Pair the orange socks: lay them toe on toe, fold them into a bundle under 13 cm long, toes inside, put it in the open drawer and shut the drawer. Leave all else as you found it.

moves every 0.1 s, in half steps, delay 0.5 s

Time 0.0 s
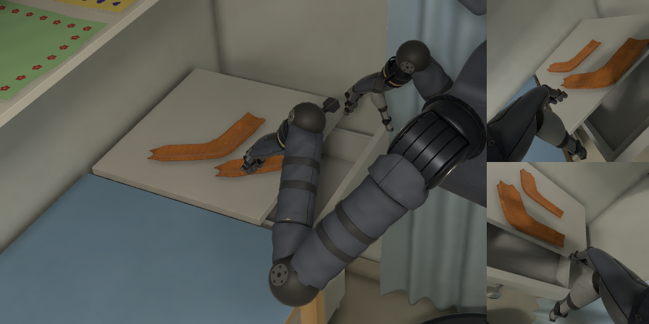C538 R550779642500600500426500568096t515488623i521606624m504606625r487607622l472604602e619791614 L495776592501600500574500432096t515512623i521394624m504394625r487393622l472396602e501767506

hold
R500496500 L500496500
R500490500e500490500 L500490500e500490500
R500480500e502478499 L500480500e502478499
R500470500e503468498 L500470500e502468499
R500460500e500462500 L502460499e500462500
R500452500e495458503 L501452502e498456504
R500448500e491456504 L501448502e495456506
R500454500e494458502 L500454500e498458504
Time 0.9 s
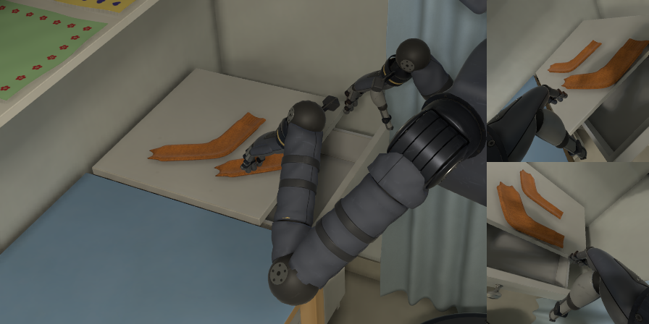C538 R550778642500600500426500568096t515488623i521606624m504606625r487607622l472604602e618790614 L495774592501600500574500432096t515512623i521394624m504394625r487393622l472396602e501766506

R502458499e500460500 L500458500e500460500
R502458499e502458499 L500460500e500460500
R500458500e500458500 L500458500e500458500
R500458500e500458500 L500458500e500458500
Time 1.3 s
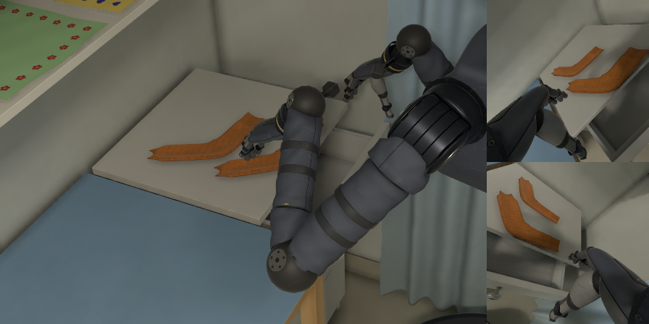C538 R550770642500600500427500568096t515488623i521606624m504606625r487607622l472604602e618782614 L495766592500600501574500432096t515512623i521394624m504394625r487393622l472396602e500758506

R500460500e502458499 L500460500e500458497
R500458500e502458499 L502458499e502458499
R501458502e500458500 L502456499e500458500
R501460502e500458500 L500458500e500458500
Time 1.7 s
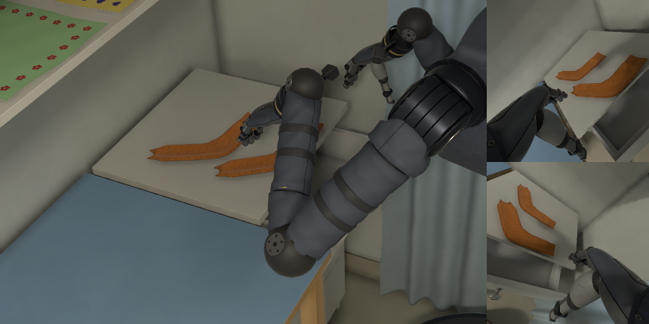C538 R550759642500600500426500568096t515488623i521606624m504606625r487607622l472604602e617773615 L495755592501600500574500432096t515512623i521394624m504394625r487393622l472396602e500749507

R500460500e500460500 L500460500e500458500
R500458500e498460501 L500460500e500460500
R500460500e500460500 L500462500e502460499
R500460500e500460500 L500460500e500460500
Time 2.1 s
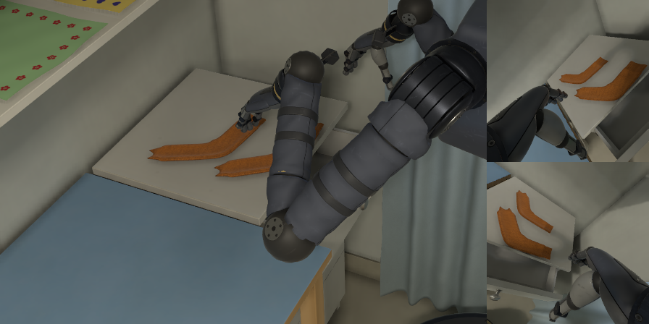C538 R550751642500600500426500568096t515488623i521606624m504606625r487607622l472604602e617764615 L495747592501600500574500432096t515512623i521394624m504394625r487393622l472396602e500740507

R500460500e502460499 L500460500e500460500
R500460500e502460499 L500460500e502460499
R500460500e502458499 L500460500e502458499
R502458499e500458500 L500458500e500458500
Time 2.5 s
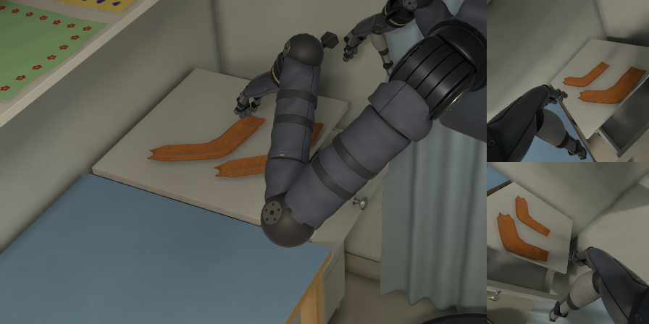C538 R550742643500600500427500568096t515488623i521606624m504606625r487607622l472604602e617755615 L495738592501600500574500432096t515512623i521394624m504394625r487393622l472396602e500731507

R502460499e503460500 L500460500e500458500
R500468500e508462497 L500468500e504462495
R500478500e511470495 L500478500e505470494
R500490500e506484498 L502488499e502484496
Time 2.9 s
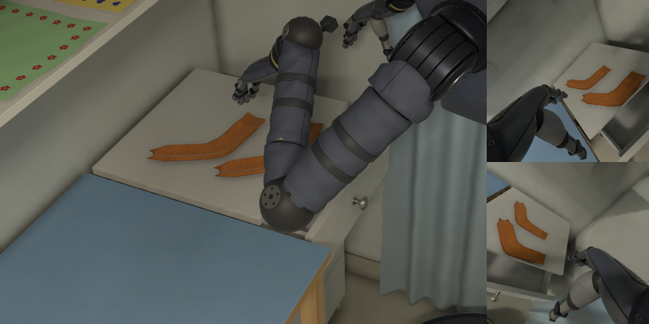C538 R550732643500600500426500568096t515488623i521606624m504606625r487607622l472604602e617746615 L495729592501600500574500432096t515512623i521394624m504394625r487393622l472396602e500722506

hold
hold
hold
hold
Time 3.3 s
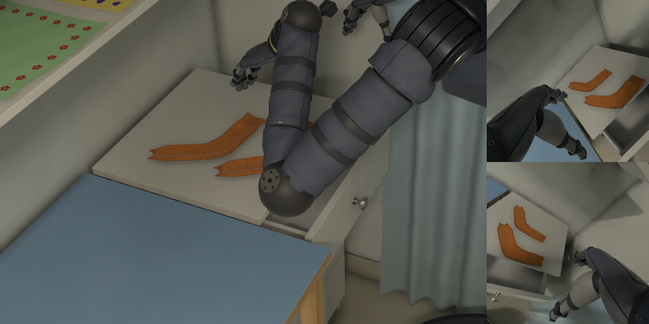C538 R550725642500600500426500568096t515488623i521606624m504606625r487607622l472604602e618737614 L495721592501600500574500433096t515512623i521394624m504394625r487393622l472396602e500713506

hold
R502500499
R505510497500502500500
R510528490502504499500
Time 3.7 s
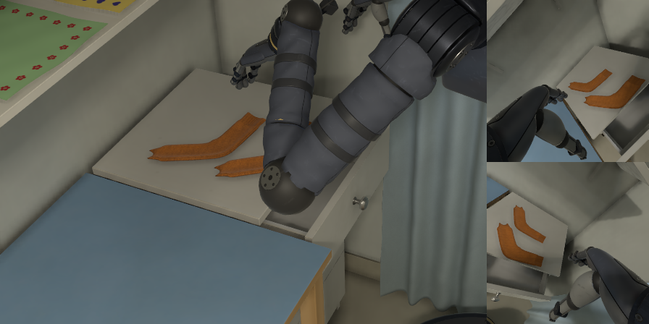C538 R550724642500600500427500568096t515488623i521606624m504606625r487607622l472604602e619735614 L495720592501600500574500432096t515512623i521394624m504394625r487393622l472396602e501711505

R518546480502504499500
R523558471502504499500
R530568459503504498500
R537572449
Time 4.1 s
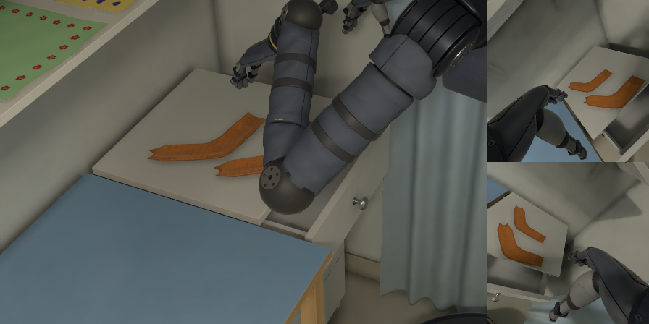C538 R550724642500600500426500568096t515488623i521606624m504606625r487607622l472604602e619735614 L495720592501600500574500432096t515512623i521394624m504394625r487393622l472396602e501711505

R543572440
R545566433e597484440
R545556429498498501500e591478442
R541546431498496501500e583474451 L500500500
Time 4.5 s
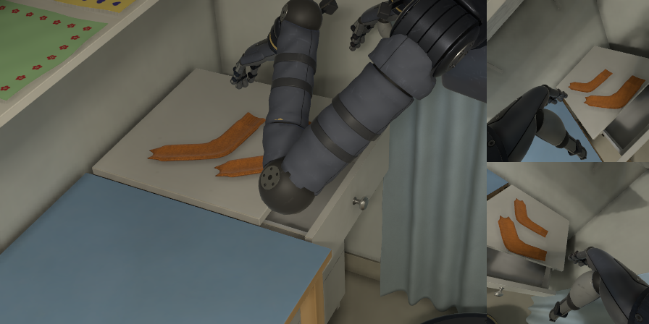C538 R554735637501600501429500570096t515488623i521606624m504606625r487607622l472604602e629737608 L495720592501600500574500432096t515512623i521394624m504394625r487393622l472396602e501711506

R536536437497494502500e569474463
R528524450
R518514467498498501500
R510506486498498501500
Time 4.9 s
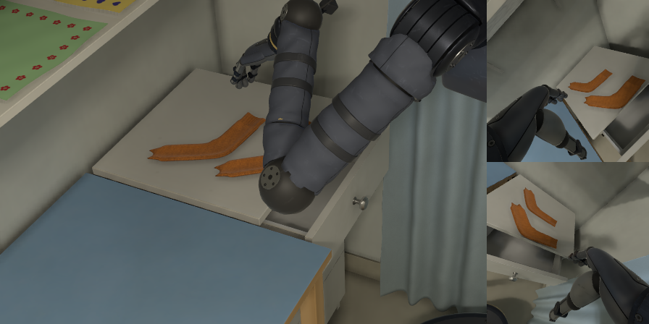C538 R563750624502600502429500571096t515488623i521606624m504606625r487607622l472604602e649736597 L495720592501600500574500432096t515512623i521394624m504394625r487393622l472396602e501711506

R502502496
hold
hold
L499504498500498500500t500499500i500501500m500501500r500501500
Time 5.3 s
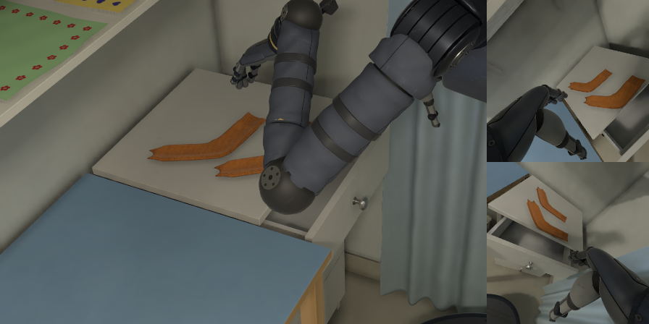C538 R570756612500600501427500568096t515488623i521606624m504606625r487607622l472604602e664731588 L495720592501600500574500432096t515512623i521394624m504394625r487393622l472396602e501711506

L489524495500492500500t500491501i500509501m500509500r500509500l500507504
L476548490500484500500t500488501i500513501m500512500r500512500l500509505
L462574485500476500500t500485501i500514501m500512500r500512500l500509504
L453592482500468500500t500487500i500512500m500512500r500512500l501510504
L449602480498464501500t500488500i500511500m500512500r500512500l501508502
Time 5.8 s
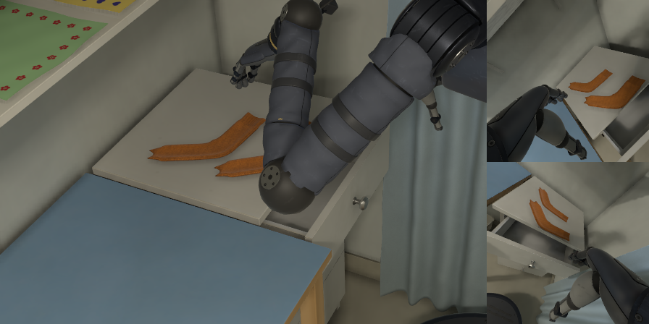C538 R570757611500600500426500568096t515488623i521606624m504606625r487607622l472604602e666730587 L495720592501600500574500432096t515512623i521394624m504394625r487393622l472396602e501711506

L449604480500464503500t500487500i500511500m500512500r500512500l500514502
L450602482501464502500t500488500i500512500m500512500r500512500l500513500
L453596482501468502500t500490500i500511500m500512500r500512500l500511500e526520501
L461576486500474503500t500493500i500506500m500505500r500505500l500504500e516514506
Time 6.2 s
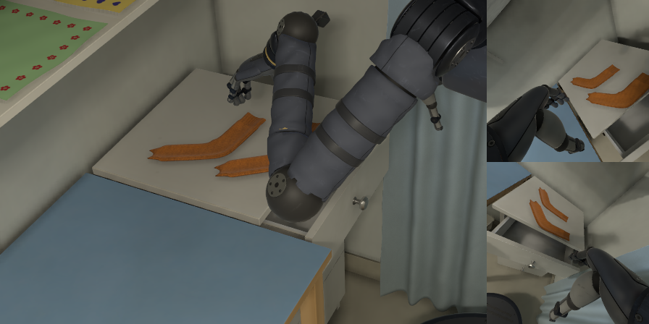C538 R570757611500600500426500568096t515488623i521606624m504606625r487607622l472604602e666730587 L490730590501600501581500441078t515500624i521408626m504405625r488405622l472404607e504713501

L473554490500480503500t500498500i500504500m500505500r500505500l500504500
L487528495t500498500
L496510498500496500500t500497499i500504499
Lt500498500i500500499
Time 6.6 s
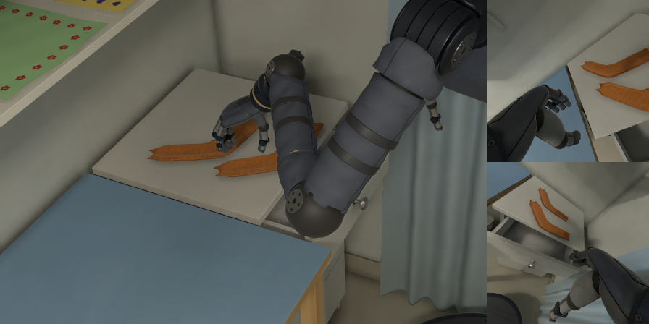C538 R570757610500600500426500568096t515488623i521606624m504606625r487607622l472604602e666730587 L479752586501600500594499465048t515484625i521422626m504420625r488420622l472420610e512719498

Li500499500
B501500499
B509500494
B524500484
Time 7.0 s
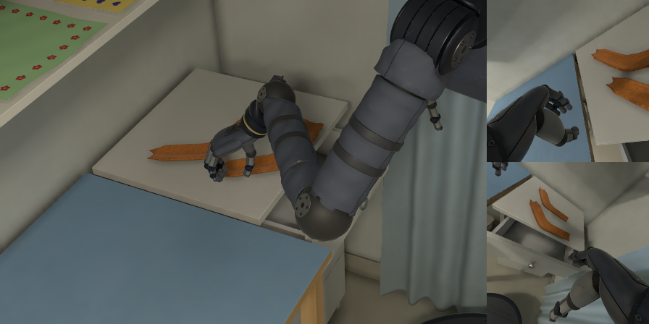C538 R570757610500600500426500568096t515488623i521606624m504606625r487607622l472604602e666730587 L473764584500600500598500479035t515478624i521429626m504428625r488427622l473426609e515721499

L496502505 B539499475
L493506510 B548499468
B551498467
R500500503 B547499469
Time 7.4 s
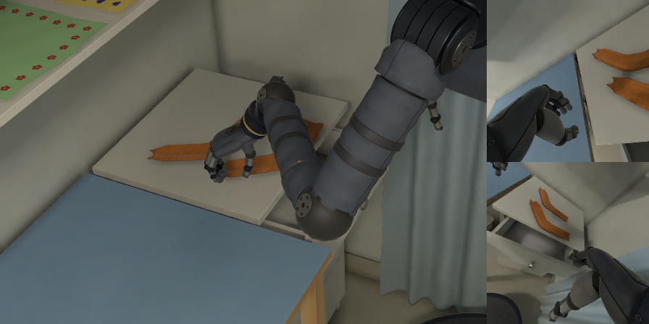C538 R570757611500600500427500568096t515488623i521606624m504606625r487607622l472604602e666730587 L473765584500600500598500479032t515476624i521429625m504429625r488429622l473427609e515721499

B536499477
B520500487
B507500491
B501500482
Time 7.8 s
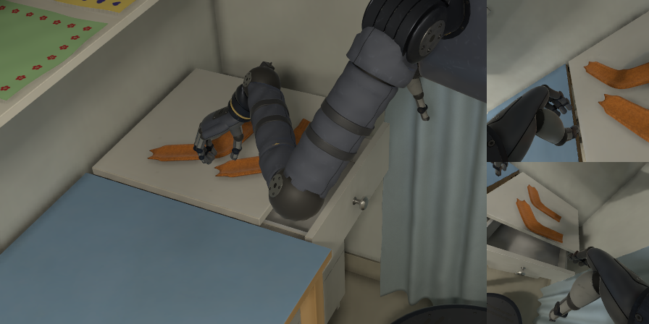C538 R566757620499600500430499572096t515488623i521606624m504606625r487607622l472604602e658730594 L467764599500600500597500474032t515476624i521429625m504429625r488429622l473427609e501721516

B501500464
L501500504 B502500448
B503500440
R502502504 B503500440
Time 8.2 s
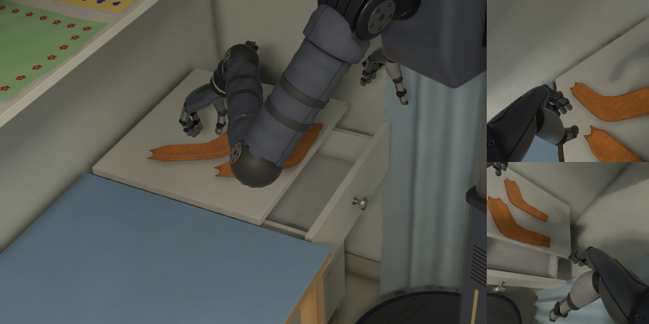C538 R558757638500600500436500577096t515488623i521606624m504606625r487607622l472604602e650730601 L458765625500600499594499466032t515476624i521429625m504429625r488429622l473427609e488721535

L500498500 B503500447
B502500461
L499500497 B501500480
R497500501
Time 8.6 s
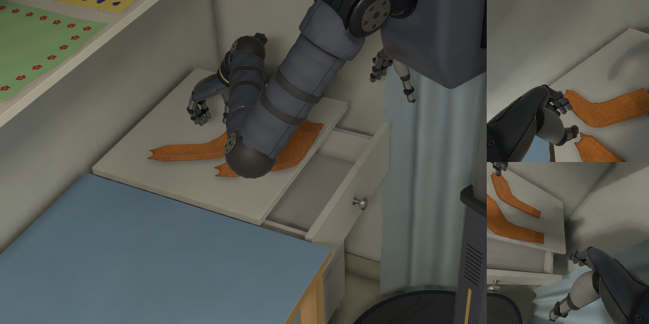C538 R564757640500600500444500583096t515488623i521606624m504606625r487607622l472604602e652730596 L463764637500600500590500457032t515476624i521429625m504429625r488429622l473427609e484721545

R496500500 L498500496
hold
hold
hold
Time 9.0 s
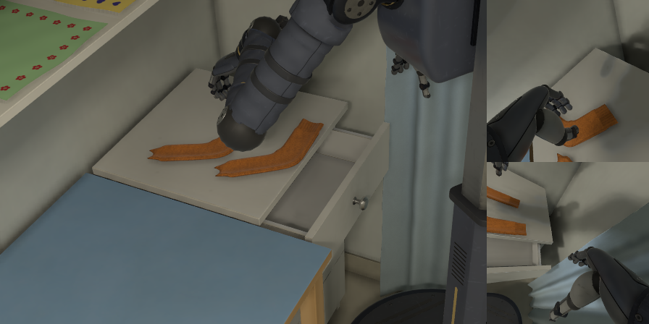C538 R575757645500600500458500591096t515488623i521606624m504606625r487607622l472604602e655730587 L474764658500600500582500443032t515476624i521429625m504429625r488429622l473427609e481721564

hold
hold
L505516510
L514532523
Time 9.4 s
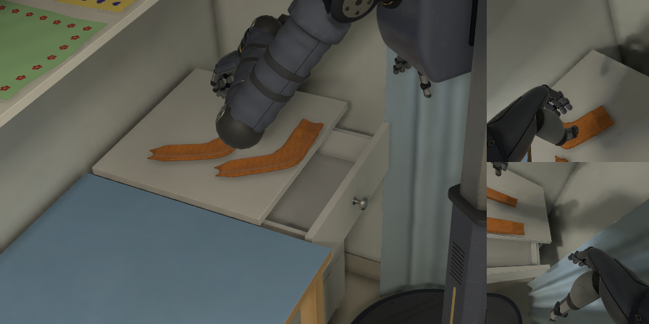C538 R575757645500600500459500591096t515488623i521606624m504606625r487607622l472604602e654730586 L475764658500600500582500443032t515476624i521429625m504429625r488429622l473427609e480721564

L520546533
L521550539
L519546535
L515536525
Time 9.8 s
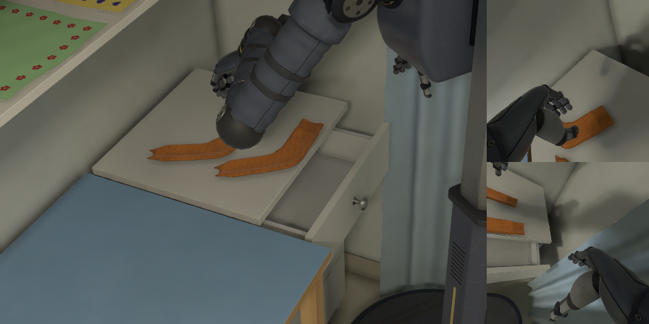C538 R575757645500600500459500591096t515488623i521606624m504606625r487607622l472604602e654730586 L475764658500600500582500443032t515476624i521429625m504429625r488429622l473427609e480721564

L509518512
L503506502
hold
hold
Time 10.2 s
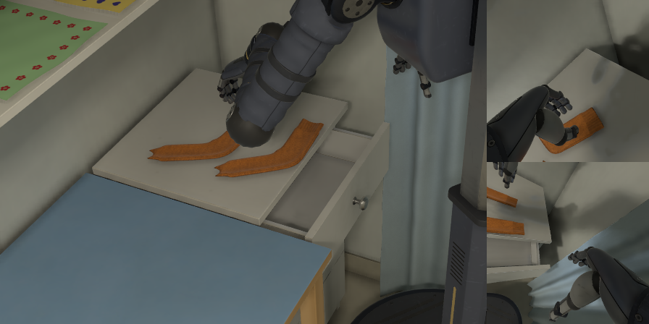C538 R575757645500600500459500591096t515488623i521606624m504606625r487607622l472604602e654730586 L478773665500600499582500443032t515476624i521429625m504429625r488429622l473427609e486725570

L500524500
L501546498
L502552497500502500500
L501544498
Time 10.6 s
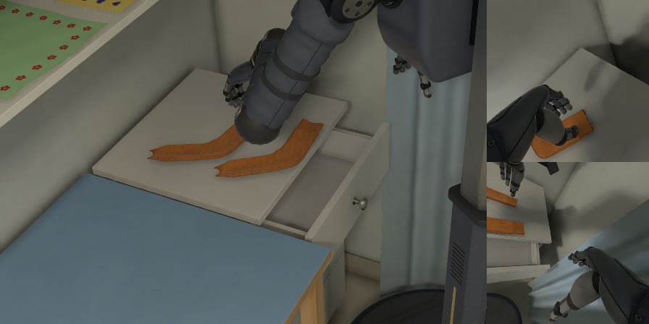C538 R575757645500600500459500591096t515488623i521606624m504606625r487607622l472604602e654730586 L480778668500600500582500443032t515476624i521429625m504429625r488429622l473427609e489726573

L500534500e502502504
L500524500
L500512500
hold
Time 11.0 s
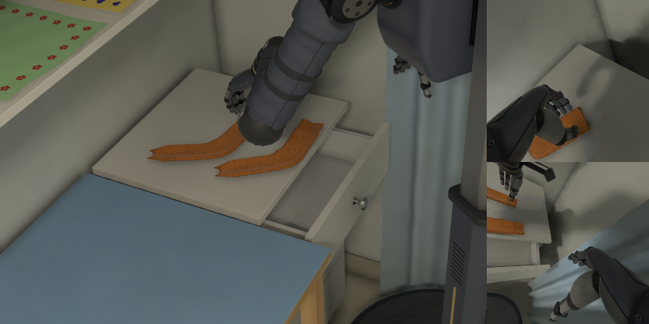C538 R575757645500600500459500591096t515488623i521606624m504606625r487607622l472604602e654730586 L481783668500600500582500443032t515476624i521429625m504429625r488429622l473427609e490727573

Lt500501500
hold
Lt500496500i500503500m500504500r500504500l500504500
Li500504500m500505500r500505500l500505500
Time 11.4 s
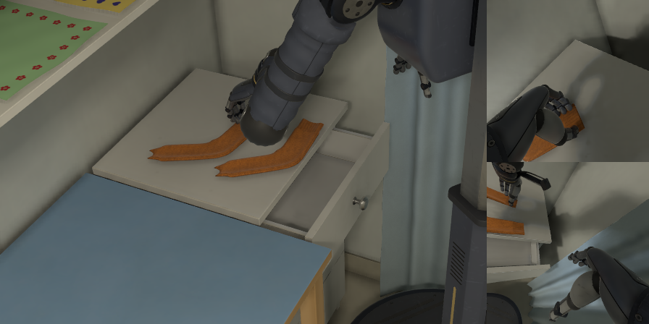C538 R575757645500600500459500591096t515488623i521606624m504606625r487607622l472604602e654730586 L481791668500600500581500442031t515476624i521431625m504430625r488429622l473427609e491728574

Lt500495500i500504500r500505500l500505500
Lt500495500i500504500m500505500r500505500l500505500
Li500504500m500504500r500505500l500505500
Lt500496500i500504500m500504500r500505500l500505500
Lt500496500i500504500m500504500r500505500l500505500
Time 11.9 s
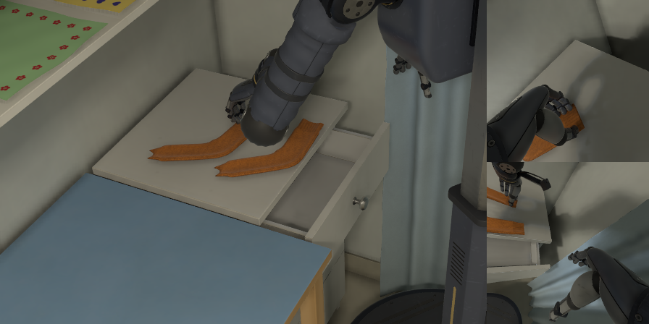C538 R575757645500600500459500591096t515488623i521606624m504606625r487607622l472604602e654730586 L481791668500600500582501442029t515475624i521431625m504432625r488431622l472429609e491728574

Lt500495500i500504500m500504500r500505500l500505500
Lt501495500i500504500m500504500r500505500l500505500
Lt501495500i500504500m500504500r500505500l500505500
Lt500495500i500504500m500504500r500505500l500505500
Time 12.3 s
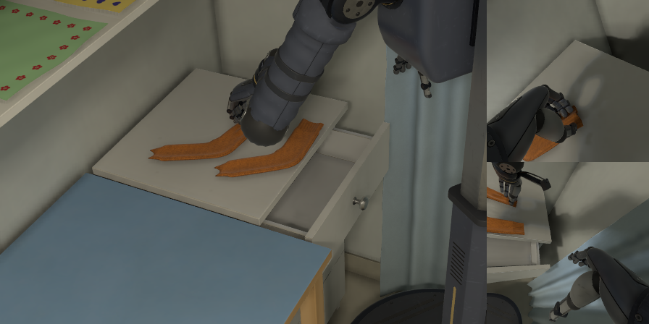C538 R575757645500600500459500591096t515488623i521606624m504606625r487607622l472604602e654730586 L481791668500600500582501442019t515471624i521436625m504437625r488437622l472435609e491728574

Lt500495500i500504500m500504500r500506500l500505500
Lt500495500i500504500m500504500r500506500l500505500
Lt500494500i500504500m500504500r500505500l501505500
L499510497t500493499i500505500m500505500
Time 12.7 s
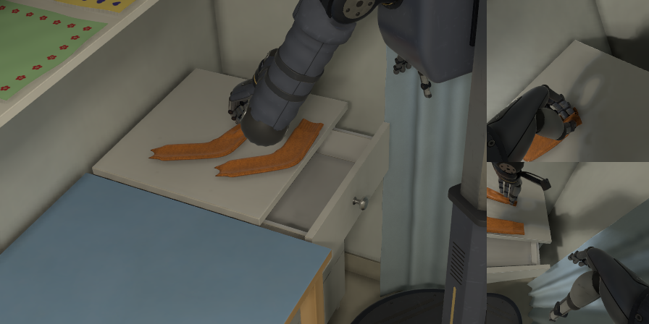C538 R575757645500600500459500591096t515488623i521606624m504606625r487607622l472604602e654730586 L481791668500600500582501442009t515466624i521441625m504442625r488443622l472441609e491728574

L499510497t500497499i500506500m500505500
Li500507499m500506500
Lt501489497m500503499
Lt503474491i499512495m501505497
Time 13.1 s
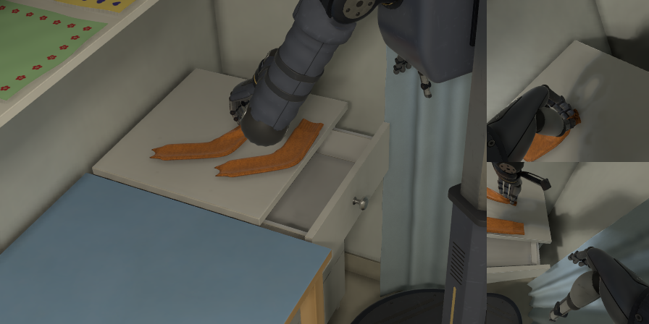C538 R575757645500600500459500591096t515488623i521606624m504606625r487607622l472604602e654730586 L481791668500600500582501442001t515462625i521445625m504446625r487450622l472447609e491728574

Lt505461482i498518491m501508494
L500508496t505459479i498520490m501510494
L496496495
L493480493501500498500
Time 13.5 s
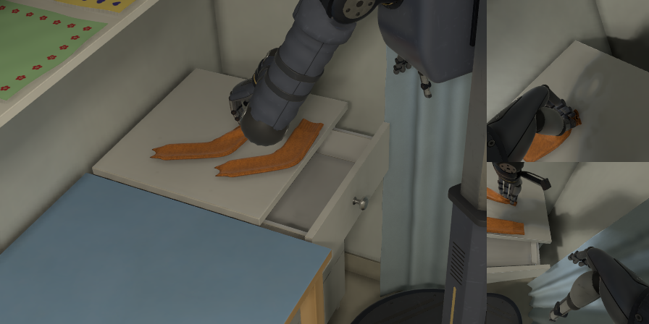C538 R575757645500600500459500591096t515488623i521606624m504606625r487607622l472604602e654730586 L481790668500600501581501442000t514463626i521448626m504450626r488453622l473451609e491728574

L485466491506502494500
L480460483510506492500
L478464479513508489500
L478470482514506488500
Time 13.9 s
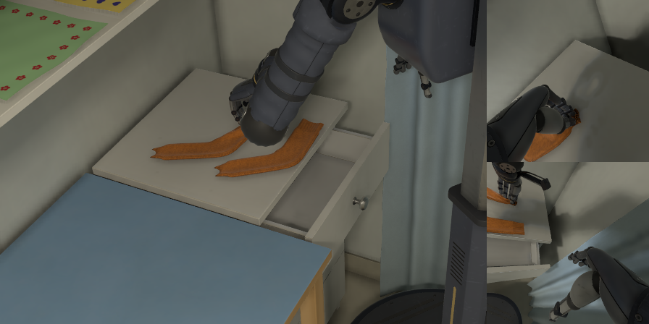C538 R575757645500600500459500591096t515488623i521606624m504606625r487607622l472604602e654730586 L481790668500600500581500442000t515460625i522447626m505449626r488453622l473451609e491728574

L485482491510504492500
hold
hold
hold
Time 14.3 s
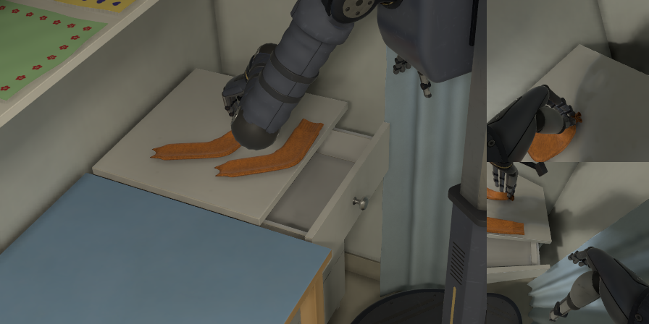C538 R575757645500600500459500591096t515488623i521606624m504606625r487607622l472604602e654730586 L478784666503600504580500440000t515459625i522447626m505449626r488453622l473451609e487726569

hold
Le517510499
Le537522497
Le547528496
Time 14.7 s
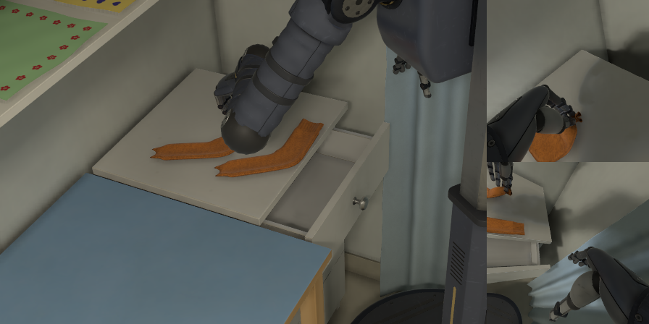C538 R575757645500600500459500591096t515488623i521606624m504606625r487607622l472604602e654730586 L475780664509599511578500438000t515459625i522447626m505449626r488453622l473451609e483723562

Le550528498
L498496499502500501500e539520498
L494492494503500499500
L487484490504502498500
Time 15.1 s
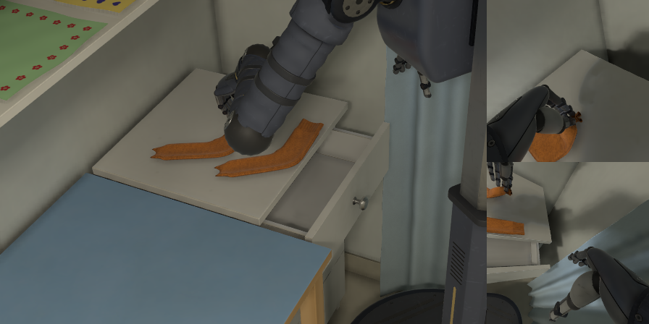C538 R575757645500600500459500591096t515488623i521606624m504606625r487607622l472604602e654730586 L475780664509599511578499438000t515459625i522447626m505449626r488453622l473451609e484724562

L481474486506504494500
L472464481510506492500
L465454474512506488500
L457444467514508485500
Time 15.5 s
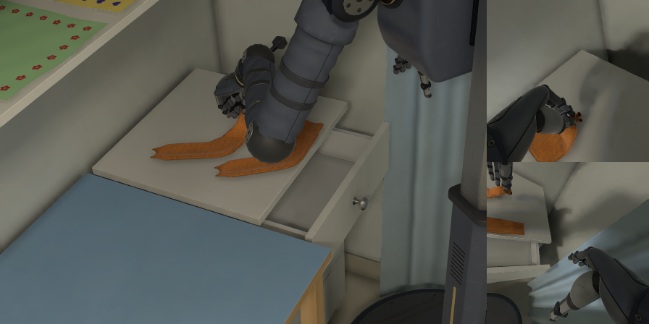C538 R575757645500600500459500591096t515488623i521606624m504606625r487607622l472604602e654730586 L475780664509599511578500438000t515459625i522447626m505449626r488453622l473451609e494729562

L450434463517510484500
L445426459518510483500
L442422457519512481500
L438420455519512481500
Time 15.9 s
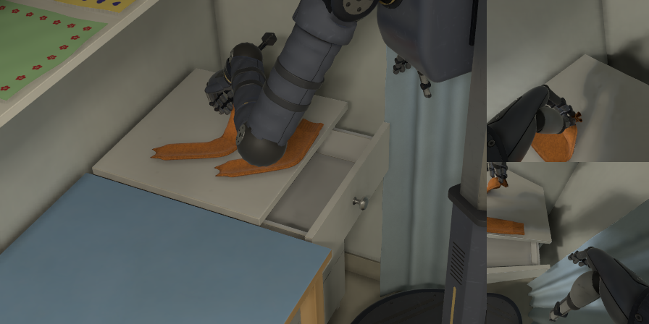C538 R575757645500600500459500591096t515488623i521606624m504606625r487607622l472604602e654730586 L470774660514598516576500435000t515459625i522447626m505449626r488453622l473451609e490726556

L438418455517510480500
L443418456517510480500
L448420454517510480500e480436460
L461426453516508482500e503470464
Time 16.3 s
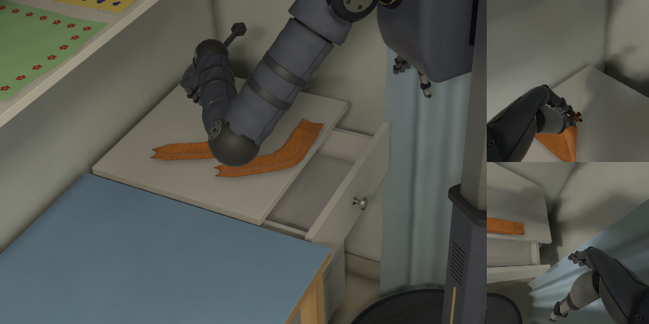C538 R575757645500600500459500591096t515488623i521606624m504606625r487607622l472604602e654730586 L459758652527592527571499430000t515459625i522446626m505449626r488453622l473451609e478715544

L476434450515506483500
L496446446511504486500
L513458445510502487500
L531468442506498490500
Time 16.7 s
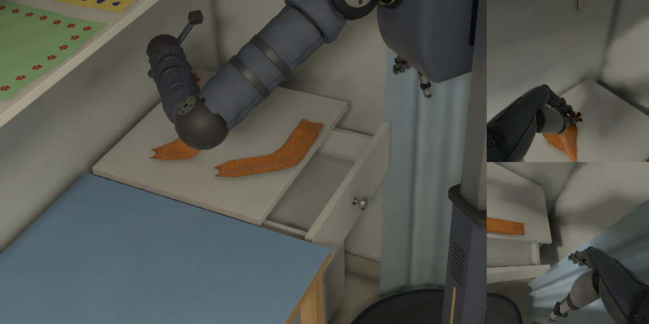C538 R575757645500600500459500591096t515488623i521606624m504606625r487607622l472604602e654730586 L447740643542584535565499424000t515459625i522446626m505449626r488453622l473451609e467695532

L549480439504496493500
L565492444503494495500
L578504449502492497500
L581516460501492498500
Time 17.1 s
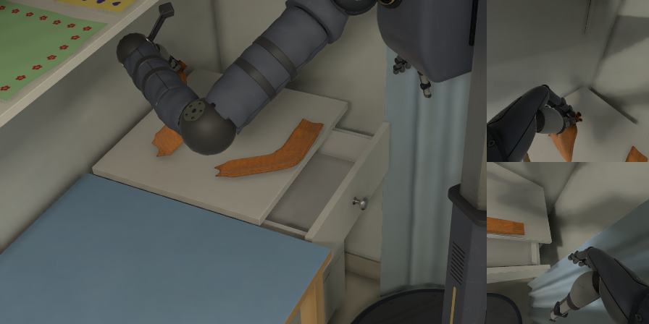C538 R575757645500600500459500591096t515488623i521606624m504606625r487607622l472604602e654730586 L443727632552575542563500422000t515459625i522446626m505449626r488453622l473451609e470692524

L579526473500494500500
L575536489498494499500
L571544503498494499500
L567550517
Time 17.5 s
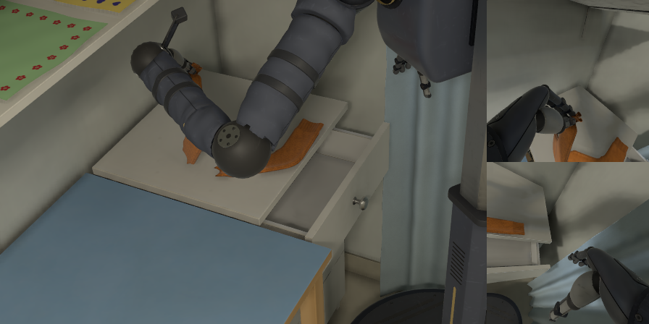C538 R575757645500600500459500591096t515488623i521606624m504606625r487607622l472604602e654730586 L454723619553571547566500425000t515459625i522446626m505449626r488453622l473451609e483696512

L565556532496496502500
L560564544492494505500
L555568552490492508500
L554570557488490509500
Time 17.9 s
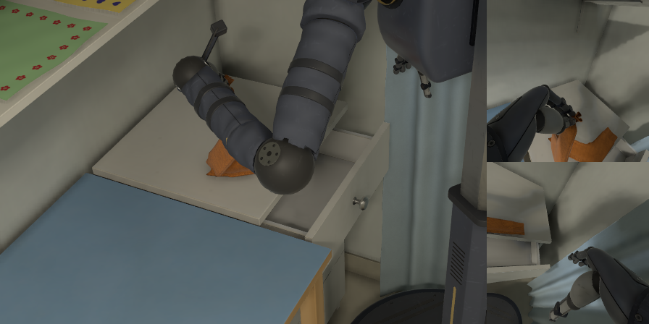C538 R575757645500600500459500591096t515488623i521606624m504606625r487607622l472604602e654730586 L470729615550571549570500429000t515459625i522446626m505449626r488453622l473451609e500699504

L555570559486488512500
L555572559482486515500
L555572559478484517500t505462480e578562583
L555570559474484519500e551546578
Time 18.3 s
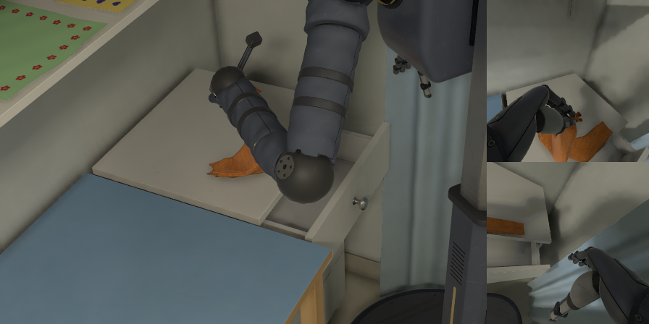C538 R575757645500600500459500591096t515488623i521606624m504606625r487607622l472604602e654730586 L484742622547574548573499431000t515459625i522446626m505449626r488453622l473451609e508706506

L552570557473484521500e531538575
L548568555471486520500e516534578
L547566554471486520500e499530582
L541558548472488518500e486524581
